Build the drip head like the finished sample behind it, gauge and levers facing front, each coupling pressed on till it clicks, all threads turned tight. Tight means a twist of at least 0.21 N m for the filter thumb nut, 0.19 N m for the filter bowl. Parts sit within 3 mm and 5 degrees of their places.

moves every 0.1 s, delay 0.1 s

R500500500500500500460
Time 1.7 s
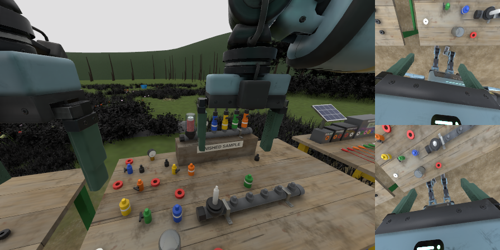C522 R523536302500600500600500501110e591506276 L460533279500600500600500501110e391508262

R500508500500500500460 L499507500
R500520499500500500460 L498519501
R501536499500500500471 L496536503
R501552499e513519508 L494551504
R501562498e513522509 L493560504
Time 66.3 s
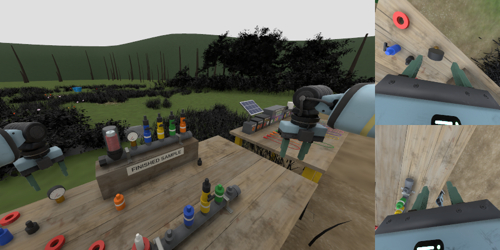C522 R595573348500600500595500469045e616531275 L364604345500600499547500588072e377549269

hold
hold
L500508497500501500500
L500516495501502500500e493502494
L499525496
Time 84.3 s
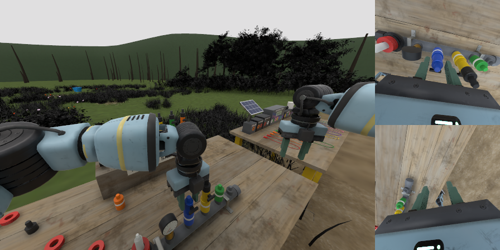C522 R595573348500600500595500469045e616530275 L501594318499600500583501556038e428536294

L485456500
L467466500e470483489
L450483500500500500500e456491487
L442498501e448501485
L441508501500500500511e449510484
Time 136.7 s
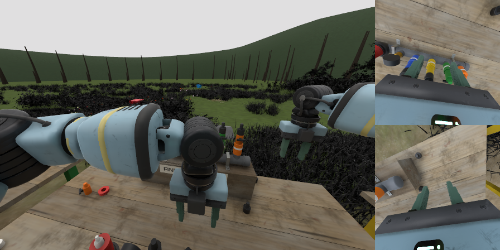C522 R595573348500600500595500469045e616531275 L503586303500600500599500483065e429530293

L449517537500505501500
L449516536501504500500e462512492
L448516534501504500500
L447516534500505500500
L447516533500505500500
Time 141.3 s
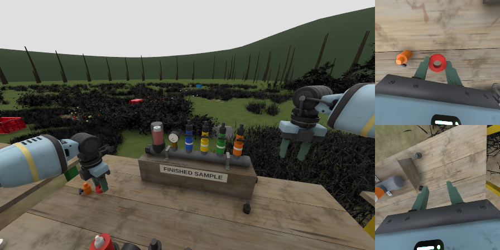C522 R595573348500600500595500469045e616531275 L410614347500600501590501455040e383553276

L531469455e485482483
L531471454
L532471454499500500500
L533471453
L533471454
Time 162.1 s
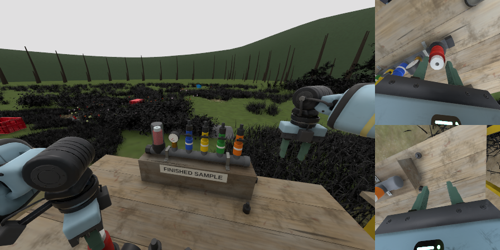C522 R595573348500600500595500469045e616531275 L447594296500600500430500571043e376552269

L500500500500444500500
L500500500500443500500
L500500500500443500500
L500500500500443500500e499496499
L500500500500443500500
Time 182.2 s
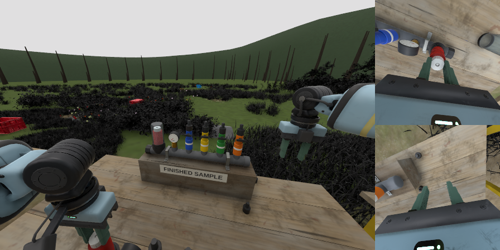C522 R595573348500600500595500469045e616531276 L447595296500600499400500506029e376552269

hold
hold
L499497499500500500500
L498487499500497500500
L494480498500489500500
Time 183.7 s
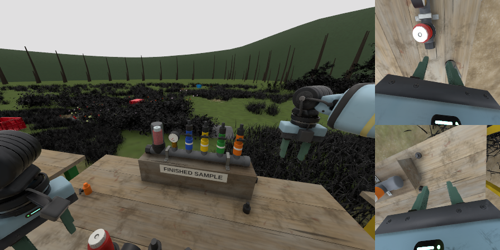C522 R595573348500600500595500469045e616531275 L428588290500600501459501409051e364549250

L480503494499460500500
L480503494499461500500
L480503494500461500500
L480503494500461500500
L479503494500461500500
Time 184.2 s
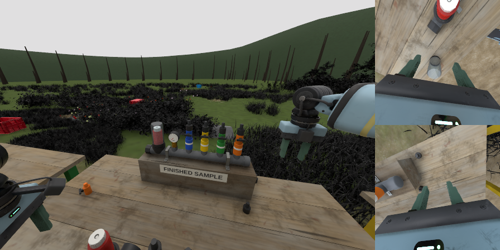C522 R595573348500600500595500469045e616531275 L417590286500600500531500405080e359551239

L479503494500461500500
L480503493499460500500
L480504493499461500500
L480506494500462500500
L482508495500466500500
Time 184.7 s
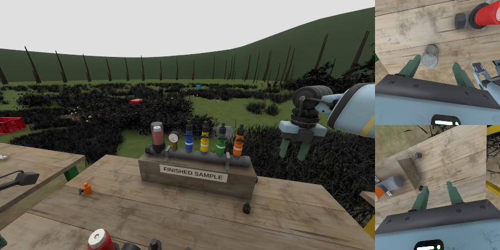C522 R595573348500600500595500469045e616531275 L406592282500600500587500451080e356553227

L487510496500475500500
L493510498500484500500
L497505499500493500500
hold
L500500500
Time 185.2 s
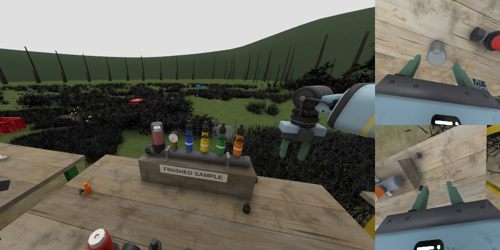C522 R595573348500600500595500469045e616531275 L400596280500600500600500490080e355554219

hold
hold
L500507499
L499515499
L499523499
L499526499
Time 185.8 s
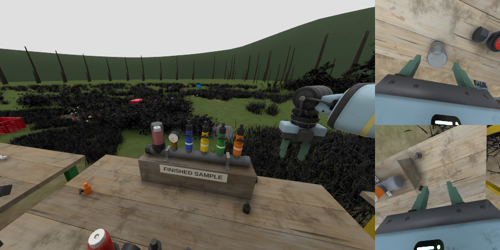C522 R595573348500600500595500469045e616531275 L400600280500600500600500490080e355555218

L500524500
L500517500
L500509500
L500503500500499500500
hold
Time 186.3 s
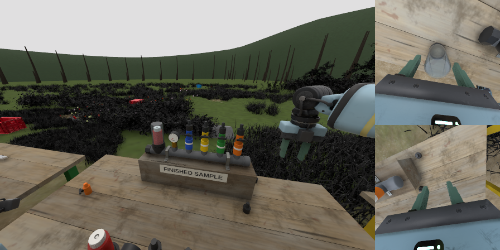C522 R595573348500600500595500469045e616531275 L399610280500600500600500490080e355555217

hold
L500508500
L500516500
L500519500
L500518501
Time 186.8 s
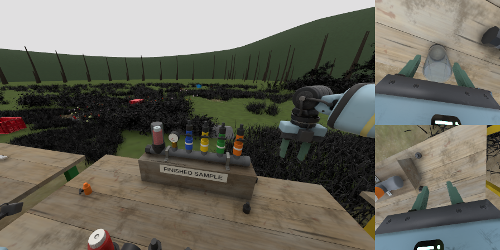C522 R595573348500600500595500469045e616531275 L399614280500600500600500491080e355556217

L500511500
hold
hold
L501500500500500500473
hold
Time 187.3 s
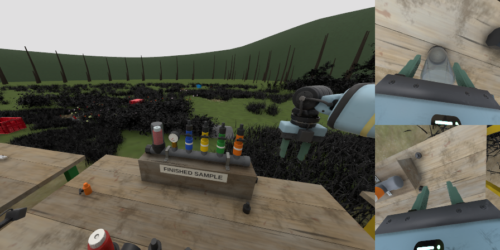C522 R595573348500600500595500469045e616531275 L399618280500600500600500491080e355556218

hold
hold
hold
hold
L500489500500500500496
L500476500
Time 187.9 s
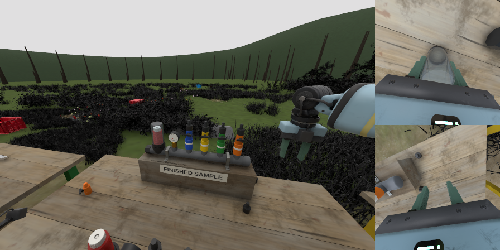C522 R595573348500600500595500469045e616531275 L400618280500600500600500491056e355556218

L503461501
L509451502499499500500
L521449506499497500500
L532453510500494500500
L541459514500492500500e511489554
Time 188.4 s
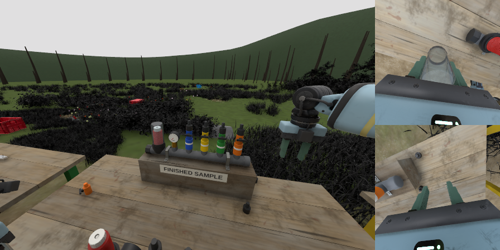C522 R595573348500600500595500469045e616531275 L406594282500600500600500494056e356555223

Re500500500 L547465515499492500500e518484559
L551470516500491500500e525481560
L552475516500491500500e529483557
L552480516500491500500e533481552
L550487516500491500500
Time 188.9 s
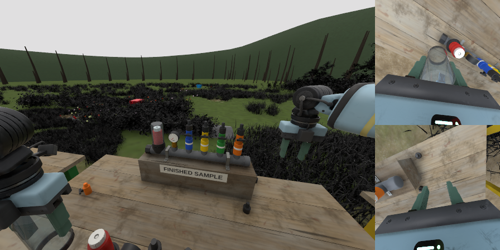C522 R595573348500600500595500469045e616530275 L433577291500600500599500511056e366546254

L537499512500493499500
L521510507500496499500
L508510502
hold
L500500500
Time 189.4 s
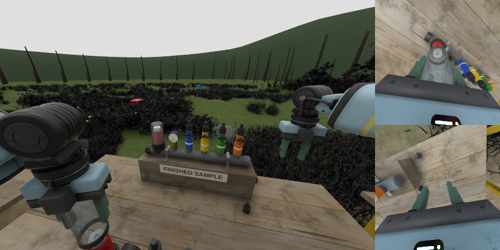C522 R595573348500600500595500469045e616530275 L447578295500600499598500519056e377543269

hold
hold
hold
L499506501
L500512501
L500514501
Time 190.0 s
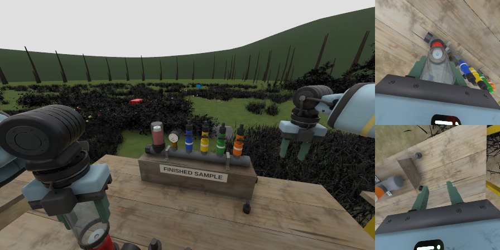C522 R595573348500600500595500469045e616530275 L447580296500600500598500519056e377543269

L500514501
L500516500
L500520500
L500527500
L500532500
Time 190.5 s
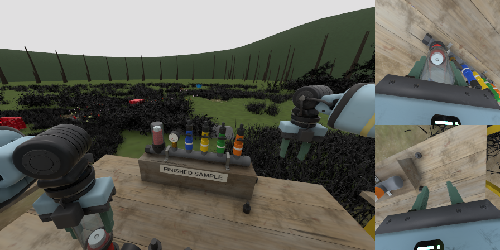C522 R595573348500600500595500469045e616530275 L447589296500600500598500519056e376548269

L500528500
L500522500
L500515500
L500510500
hold
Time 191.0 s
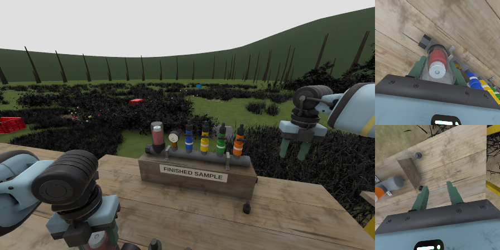C522 R595573348500600500595500469045e616530275 L447602296500600499598500519056e375555269

L500503502
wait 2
L500502501500524500500e500498500
L500500500500549500500
L500500500500560500500
L500500500500560500500e500500500
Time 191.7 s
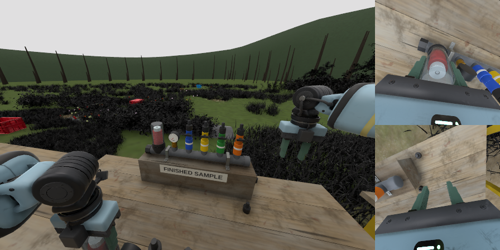C522 R595573348500600500595500469045e616530275 L447602296500600500599500484056e375554269

L500500500500559500500
L501500500500559500500
L501500500500559499500e500502500
L501500499500558499500
L501500499500557499500
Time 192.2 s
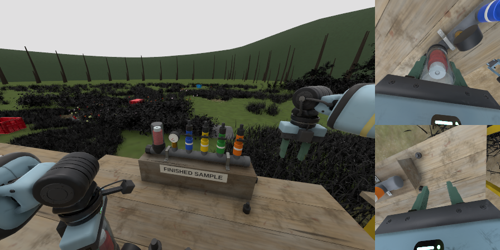C522 R595573348500600500595500469045e616531275 L447602296499600500529500404056e376556269

L500500499500557499500e500501499
L500500499500557499500
L500500499500557499500
L500500499500557499500e498501498
L500500498500557499500
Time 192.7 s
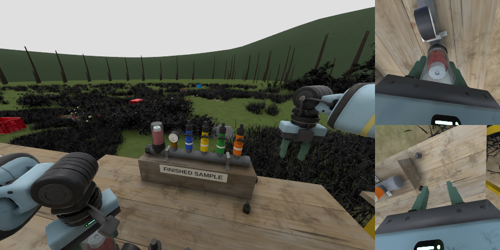C522 R595573348500600500595500469045e616530275 L447602295499600500430500429056e375557269

L500500498500557499500
L500500498500557499500e498500498
L499500499500557499500
L499500499500557499500
L499500499500553500500e499502499
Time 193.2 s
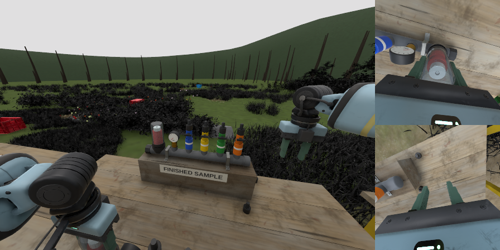C522 R595573348500600500595500469045e616530275 L446602295500600500404500527056e375557268

L499500499500545500500
L499499499500532500500
L499498499500516500500
L499497499
hold
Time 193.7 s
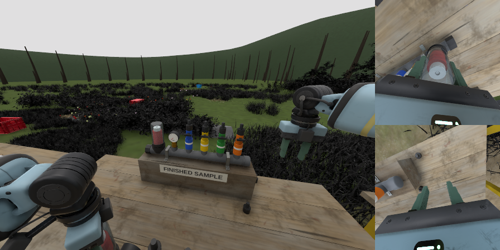C522 R595573348500600500595500469045e616530275 L446602295500600500444500583056e375558268

hold
L499497499500500500513
hold
hold
hold
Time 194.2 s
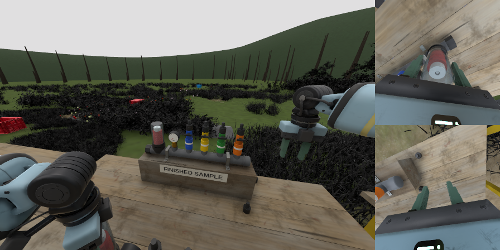C522 R595573348500600500595500469045e616530275 L446602295500600500444500583069e375558268

L500501500500489500500
L501502500500467500500e498496499
L501503501500450499500
L501501501500443500500
L500500500499442500500
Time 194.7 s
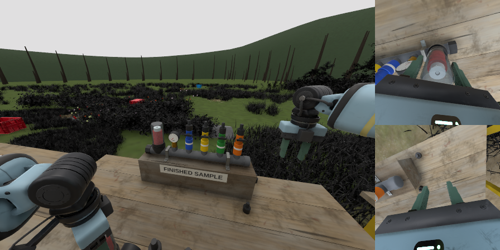C522 R595573348500600500595500469045e616531275 L447602295500600501415500553069e375557268

L500500500500443500500
L500501500500444500500e498498499
L500500500500444500500
L500499500500443500500
L500500500499443500500e500496500
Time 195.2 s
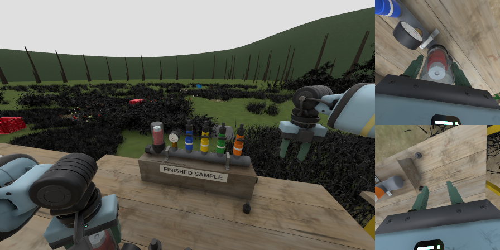C522 R595573348500600500595500469045e616531275 L447603295500600501413500451069e375557268

L500500500499443500500
L500500500500443500500
L500500500500443500500
L500500500500443500500
L500500500500443500500e498497499
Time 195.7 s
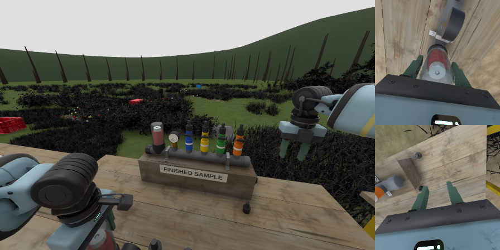C522 R595574348500600500595500469045e616531275 L447603295500600500502500400069e375556268

L500500500500443500500
L500500500499443500500
L500500500499443500500e498497499
L500500500500443500500
L500500500500443500500
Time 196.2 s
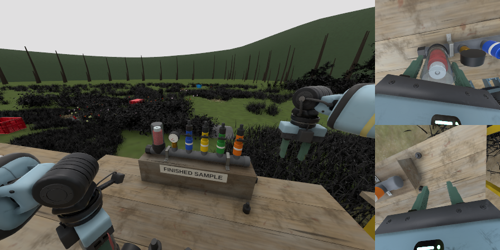C522 R595573348500600500595500469045e616531275 L447603295500600499588500453069e375555268

L500500500500443500500
L500500500500443500500e499496499
L500500500500443500500
L500500500500449500500
L500500500500462500500
